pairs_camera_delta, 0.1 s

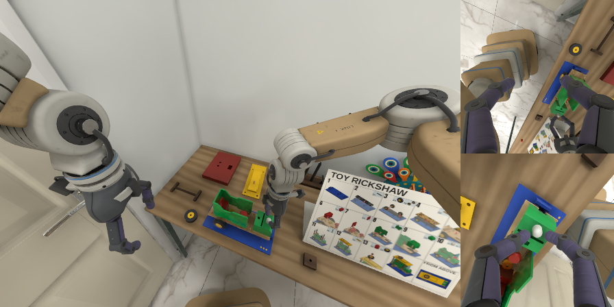R 137 223 535, 0 76 65, 13 64 -75, 19, tips 0 -18 145, 0 18 146. L -181 143 318, 1 75 66, -4 -66 75, 65, tips 0 42 146, 0 -40 147. Base. Head -7 41. Camera 1413, 0 -75 -66

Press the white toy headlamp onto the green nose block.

R: position x=+0 y=-4 z=-4 rotation rx=-0.1 ry=+0.1 rz=-0.1 grip=+2 thumb thumb_x=+0 thumb_y=-1 thumb_z=+1 index index_x=+0 index_y=+1 index_z=+0 | L: position x=+0 y=+0 z=+0 rotation rx=+0.1 ry=+0.0 rz=+0.0 grip=+1 thumb thumb_x=+0 thumb_y=+0 thumb_z=+0 index index_x=+0 index_y=+0 index_z=+0 | head pan=-0.1 tilt=+0.0
